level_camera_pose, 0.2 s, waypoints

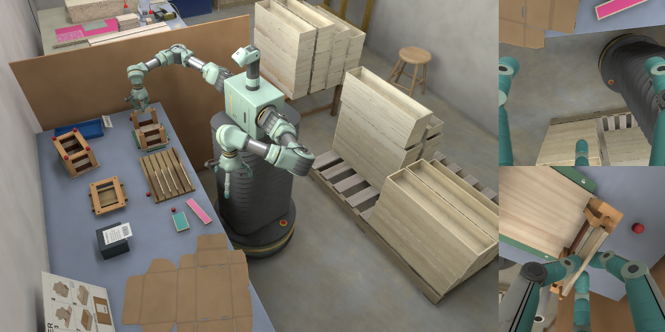R -615 1310 1739, -5 100 1, -41 -3 91, 11, tips 0 -9 146, 13 8 147, -14 8 146. L -72 1125 1020, 0 100 0, -76 0 65, 142, tips 0 82 147, 71 -41 147, -71 -41 147. Base. Camera 1444, 0 72 70, 100 0 0
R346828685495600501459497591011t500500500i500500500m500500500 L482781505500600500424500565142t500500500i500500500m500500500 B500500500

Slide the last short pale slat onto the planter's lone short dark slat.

R346834685496600500459499591000t500510495i497493498m502493498
